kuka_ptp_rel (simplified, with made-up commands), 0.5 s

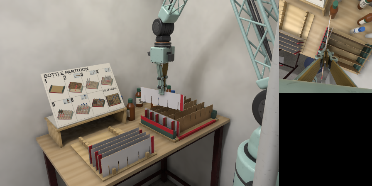R joints 5 22 120 2 38 -20, 639 -51 250, 0 2 -100, 24 -97 -2, 1. Torso joints 147. Camera -199 757 620, 75 -58 -31, -62 -78 -4

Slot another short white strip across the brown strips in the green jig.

PTP_REL {A1 4.86, A2 2.15, A3 0.27, A4 -0.02, A5 -2.24, A6 7.22}
GRIP(0.0)
